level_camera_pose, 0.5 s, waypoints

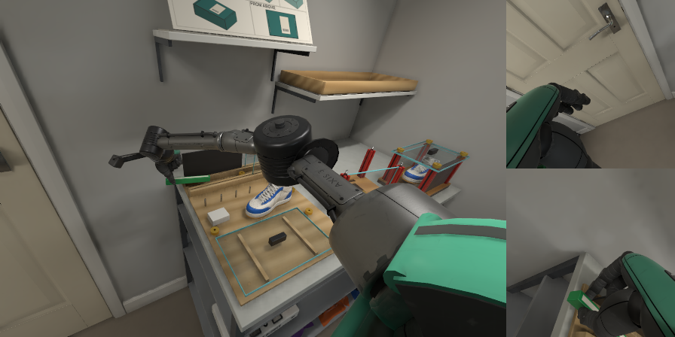R -234 420 580, 21 97 14, -42 -4 91, 2, tips 15 35 124, 16 59 125, 7 45 63, -10 41 57, -22 41 52. L -469 121 7, 0 100 0, 66 0 -75, 96, tips 15 12 123, 21 -106 124, 4 -106 125, -13 -107 122, -28 -104 102. Base. Head -42 26. Camera 491, 5 52 85, 100 -9 0
R441605395521597514458496591002t500500500i500500500m500500500r500500500l500500500 L383530252500600500566500425096t500500500i500500500m500500500r500500500l500500500 B500500500 E500500

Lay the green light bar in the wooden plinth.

R465592383525596508460503592000t501513496i502488496r500502499l500501499
